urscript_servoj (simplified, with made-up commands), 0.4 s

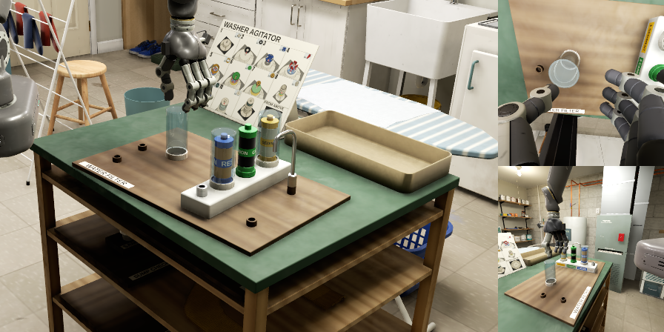R joints -74 43 -52 104 23 64 39, 503 308 193, 0 -1 -100, 61 -80 1, 69, tips 0 -47 176, 30 45 178, 0 45 178, -30 45 178. Torso joints 880. Base. Camera 280 -1326 754, 22 88 -41, 97 -22 5
servoj([-1.2931, 0.7479, -0.9119, 1.8088, 0.4056, 1.1201, 0.6889])
rq_move(139)
set_thumb([0.000, -0.047, 0.176])
set_index([0.030, 0.045, 0.178])
set_middle([0.000, 0.045, 0.178])
set_ring([-0.030, 0.045, 0.178])
set_torso([0.880])
set_base([0.000, 0.000, 0.0000])

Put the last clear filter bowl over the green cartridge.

servoj([-1.2696, 0.7312, -0.8102, 1.7711, 0.3541, 1.0900, 0.4249])
rq_move(137)
set_ring([-0.030, 0.046, 0.178])
set_base([0.000, 0.000, 0.0001])
